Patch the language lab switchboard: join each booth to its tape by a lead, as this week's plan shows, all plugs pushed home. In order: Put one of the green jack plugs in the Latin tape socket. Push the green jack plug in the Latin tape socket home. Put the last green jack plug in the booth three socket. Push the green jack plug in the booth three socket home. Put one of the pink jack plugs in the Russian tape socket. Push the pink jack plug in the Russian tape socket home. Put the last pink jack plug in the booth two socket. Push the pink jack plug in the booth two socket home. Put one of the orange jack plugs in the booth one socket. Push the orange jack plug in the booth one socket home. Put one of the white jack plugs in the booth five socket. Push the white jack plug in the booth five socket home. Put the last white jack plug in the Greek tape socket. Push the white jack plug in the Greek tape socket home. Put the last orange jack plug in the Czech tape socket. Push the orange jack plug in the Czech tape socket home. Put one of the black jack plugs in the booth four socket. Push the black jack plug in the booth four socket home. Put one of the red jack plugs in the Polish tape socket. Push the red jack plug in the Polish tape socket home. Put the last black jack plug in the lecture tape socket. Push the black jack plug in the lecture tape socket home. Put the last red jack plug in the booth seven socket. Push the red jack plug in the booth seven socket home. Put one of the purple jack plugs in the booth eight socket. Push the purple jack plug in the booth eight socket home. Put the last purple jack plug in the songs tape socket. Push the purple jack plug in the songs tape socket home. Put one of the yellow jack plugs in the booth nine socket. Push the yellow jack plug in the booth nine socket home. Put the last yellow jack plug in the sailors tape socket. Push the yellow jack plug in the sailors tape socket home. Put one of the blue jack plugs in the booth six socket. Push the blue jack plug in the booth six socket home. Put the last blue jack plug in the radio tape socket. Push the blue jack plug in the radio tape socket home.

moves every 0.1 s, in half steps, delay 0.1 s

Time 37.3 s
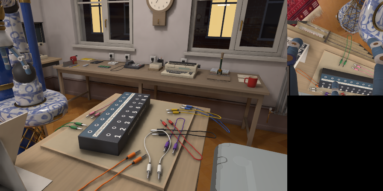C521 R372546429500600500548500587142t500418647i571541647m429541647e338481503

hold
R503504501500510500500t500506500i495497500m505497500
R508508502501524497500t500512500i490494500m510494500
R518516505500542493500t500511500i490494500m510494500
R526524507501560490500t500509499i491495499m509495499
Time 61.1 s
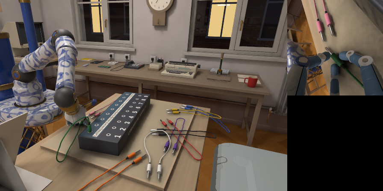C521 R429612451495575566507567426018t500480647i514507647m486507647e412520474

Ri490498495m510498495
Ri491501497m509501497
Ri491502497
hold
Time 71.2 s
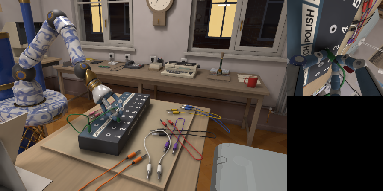C521 R477593432565567464558426467011t500472647i506505646m495503645e396499503

R498518504t500508499i503494497m495495498
R494508506t500508499i517508501m481511501
R493496507t500508499i520509501m478512501
R497490502t500506499i519507501m480510501
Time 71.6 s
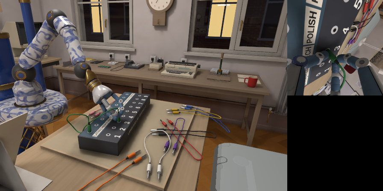C521 R476594433564568464559427467020t500477647i514508645m487507645e396499503

R497490499i506503501m490506501
R494492502t500499500i497499501
R486486507m499501501
R474476515t500498500i495498500m501500501
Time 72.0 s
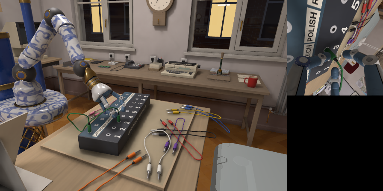C521 R475591434564568464559427467035t500480646i523513647m474515646e394497503

R466464518t500498500m502499501
R461460521m503498501e432460488
R464464519m504498500e432464485
R479478512m505498500e458480492
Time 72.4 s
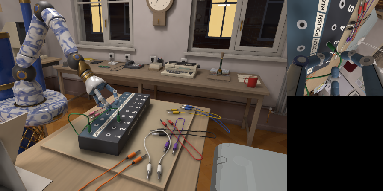C521 R468584438564568464559426467032t500478646i520511647m476513647e383490502

R493494504e486494497
Re497500499
hold
hold
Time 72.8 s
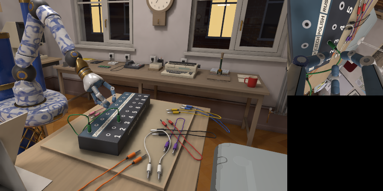C521 R466582439564568464559427467029t500478646i519511647m480512647e377488501

hold
Re508504512
R500498500e516508528
Re520512537
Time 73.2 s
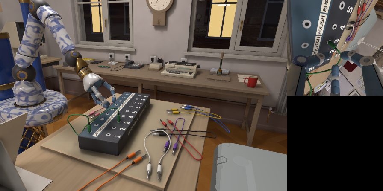C521 R466582439564568464559427467029t500478646i519511647m480512647e378488502

Re523516542
R498500504497498502500i499499499m502499499e519516540
R493498514488492511500t500504498i493496497m507495497e499504527
R488498525478488522500t500500501i499500500m501499499e479494516
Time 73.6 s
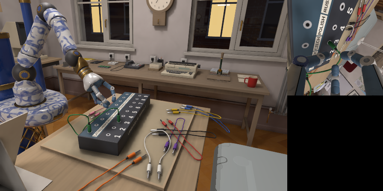C521 R465582439563569464561427469028t500478646i519511646m481511647e382491510

R485498532474484529500t500505498i494497497m506496497e480496528
R486498536471480532500t500509496i489494494m512493494e498516569
R482498541467476537500t500501500i500500501m499500501e517544616
R475496553463470546500t500496502i505503503m494503503e520572645
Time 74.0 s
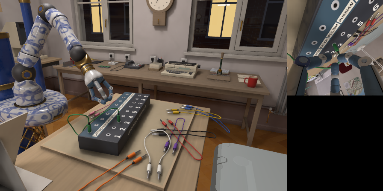C521 R462582446553573458579439493009t500485643i510506642m490505642e379491518

R471494560460464555500
R469494562462462562500
R471498560466462564500i502501501
R471500560469462566500
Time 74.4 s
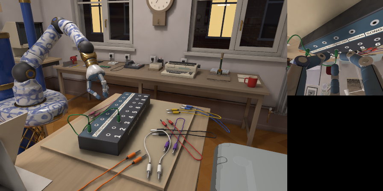C521 R454581460532578447593484533024t500479646i517510646m482510646e380510550

R471500560473460568500
R471498560479460569500e488534537
R469500559483460569500e491526526
R469506559488462568500
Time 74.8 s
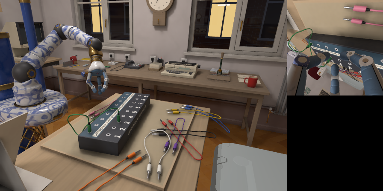C521 R448580472512579440578530555025t500479646i518510647m482510646e377516558

R473516554491466566500
R478536546495470558500
R483560535499476546500
R486578529502482535500e523530509
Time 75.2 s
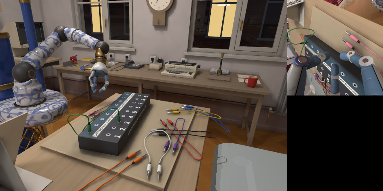C521 R442585482493576436542561567025t500479646i518510647m482510646e376519561

R488584522502486528500e527538511
R491580518503490522500e524534508
R493568512504492517500e522528504
R496548508e514520503
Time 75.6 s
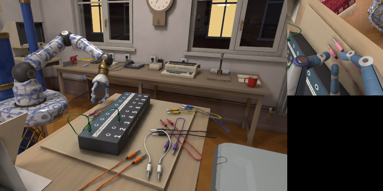C521 R439602487484574435522567571025t500479646i518510647m482510646e381526563

R498528504502498503500
hold
hold
R500500500500500500500
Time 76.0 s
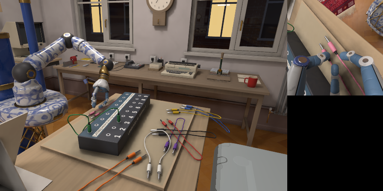C521 R439607488483574435519567572025t500479646i518510647m482510646e383529563

hold
R498500497
R494502484
R489504473
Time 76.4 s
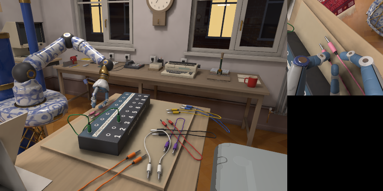C521 R438608487483574435519567572025t500479646i518510647m482510646e383529563

R489506469500498500500
R490506471
R488506472
R491508475
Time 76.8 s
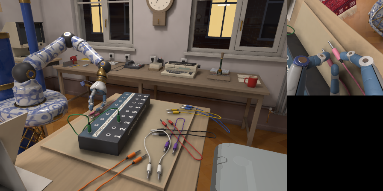C521 R436609481484574435518567572025t500479646i518510647m482510646e385528562

R496512486
R498516497
R500514500
R500508500
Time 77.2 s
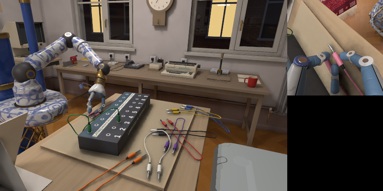C521 R435612478484574435519567572025t500479646i518509646m482510646e387529561

R500504500
Rm500501500
Ri500502500
Ri500503501m500503501
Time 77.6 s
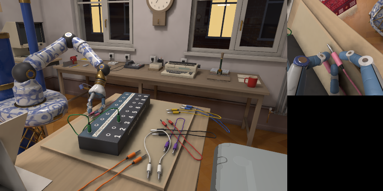C521 R435612478484574435519567572024t500479646i518508646m482509646e387529561

Ri487495498m512495498
Ri484493495m515493495
Ri487494495m513494495
Ri490497494
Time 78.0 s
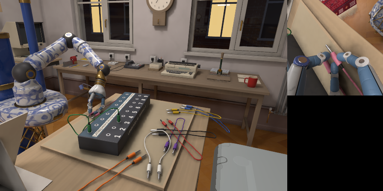C521 R435613478484574435519567572016t500479646i512504646m487505646e387529561

Ri490500495m510499496
Ri490501496
hold
hold
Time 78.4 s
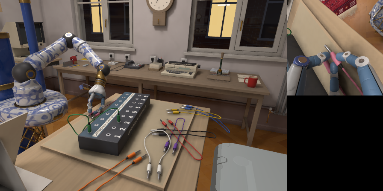C521 R435613478484574435519567572016t500479646i512504645m487505646e387529561

hold
hold
R500492500e496502505
R500482500
R502468499501502494500
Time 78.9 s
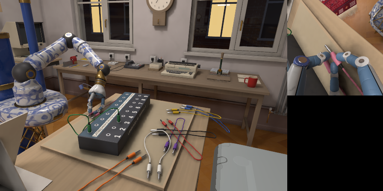C521 R435612478484574435518567572016t500479646i512504645m487505646e386529561

R504454495501504487500
R509438492501510473500
R516426492504516459500e460462498
R521426488507522450500
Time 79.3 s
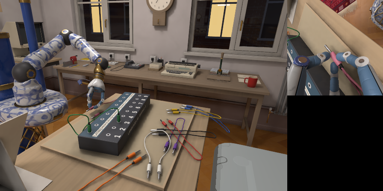C521 R437600477492577437532562571016t500479646i512504645m487505646e380521560

R523432484510526443500
R525446483516528437500
R525458483521530433500
R527466482526532435500e472458473
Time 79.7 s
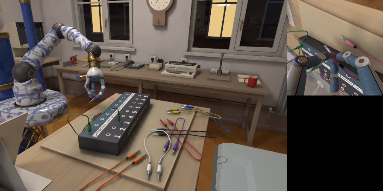C521 R442588475512581443564538567016t500479646i512504645m487505646e373514558

R528472481530532437500
R530478480536532438500
R530484480541532439500
R533492478546530443500
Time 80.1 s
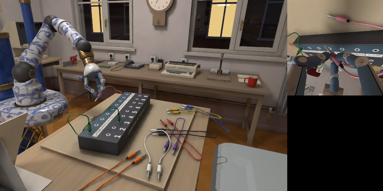C521 R450582471542580457586480547016t500479646i512504645m487505646e366498543

R533500478545528448500
R522502483532518465500
R512500492518508481500
R509504499512504489500
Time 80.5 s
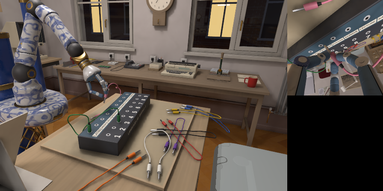C521 R457581467561574470580443522016t500479646i512504645m488505646e361484513

R508502497512504492500
R507502496510504493500
R508500497511504491500
R508498494511504491500
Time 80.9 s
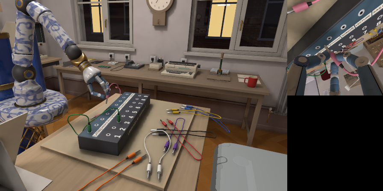C521 R458582467563572473577438515016t500479646i512504645m488505646e361483504

R508498494512504489500
R508500497512504489500
R508500497512504489500
R511506495516506487500
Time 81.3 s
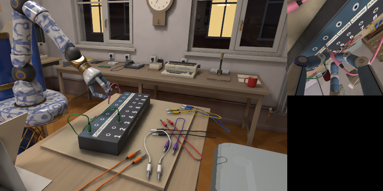C521 R460582465568570476573432507016t500479646i512504645m488505646e360483496

R514514493522508483500
R514518493523506484500
R508518497515502490500
R503512501507500496500
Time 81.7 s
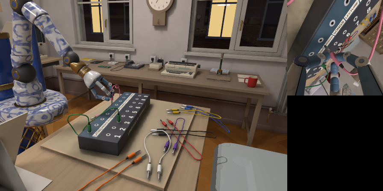C521 R463584464574565482565424493016t500479646i512504645m488505646e364484491

hold
R500500500
hold
hold
